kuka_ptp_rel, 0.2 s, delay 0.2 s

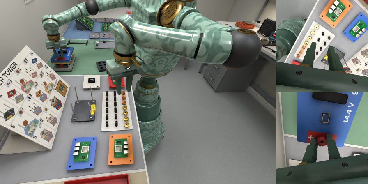R joints 75 23 -84 59 -133 97 83, 569 -193 966, 0 0 -100, -97 -24 1, 22. L joints 40 95 -36 133 127 -106 -6, 292 391 1125, 0 -1 -100, 98 19 0, 28. Torso joints 440. Base. Camera 407 806 1488, -29 -70 -65, -95 31 9

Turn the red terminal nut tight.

R: PTP_REL {A1 -1.54, A2 0.03, A3 3.10, A4 0.66, A5 -3.46, A6 1.56, A7 21.94}
R: GRIP(16.9)
